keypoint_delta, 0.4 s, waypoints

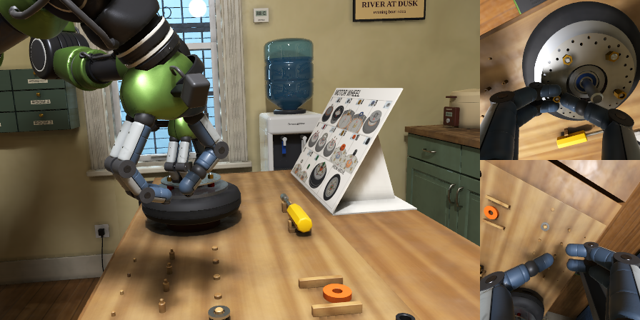R -76 115 413, 0 100 0, -81 0 -59, 16, tips 0 -17 130, 12 16 131, -12 16 131. L -101 178 744, 0 100 0, 38 0 93, 0, tips 0 9 129, 12 -7 130, -12 -7 130. Base. Camera 284, -1 18 98, 100 4 0

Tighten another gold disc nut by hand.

R500500500504500503497500498t500501500i500500500m500500500 L500502499512500488491500510t500493496i500504498m500505497 B500500500
